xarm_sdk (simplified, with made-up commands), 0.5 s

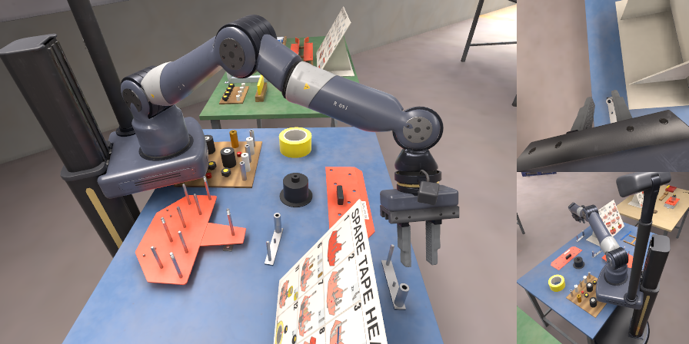R 491 -581 159, -10 -46 -88, -98 22 0, 34. Base. Camera 180 -842 625, 14 78 -61, 96 -25 -9
arm.set_servo_cartesian([491.2, -580.5, 159.2, 179.9, -28.5, -102.4])
arm.set_gripper_position(260)
base.move(0.0, 0.0, 0.0)

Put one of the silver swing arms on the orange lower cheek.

arm.set_servo_cartesian([490.3, -580.2, 99.5, 180.0, -28.5, -102.3])
